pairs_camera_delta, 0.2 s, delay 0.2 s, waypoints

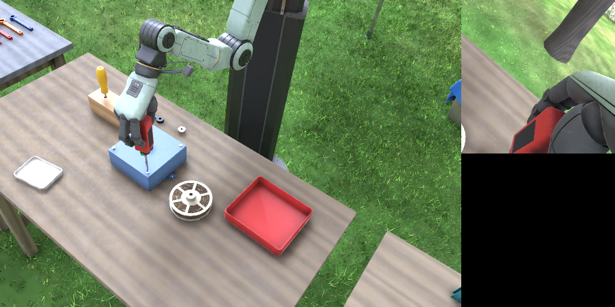R -233 -50 1086, -4 66 75, -51 63 -59, 34, tips 10 28 147, 32 79 149, 10 84 149, -14 52 68. Camera 1021, 7 -67 -74

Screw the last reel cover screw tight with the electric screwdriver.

position x=+1 y=-7 z=-5 rotation rx=+0.8 ry=-8.9 rz=-9.3 grip=-15 thumb thumb_x=+12 thumb_y=+41 thumb_z=-14 index index_x=-4 index_y=-18 index_z=-7 middle middle_x=-2 middle_y=-21 middle_z=-7 ring ring_x=+1 ring_y=-1 ring_z=+0
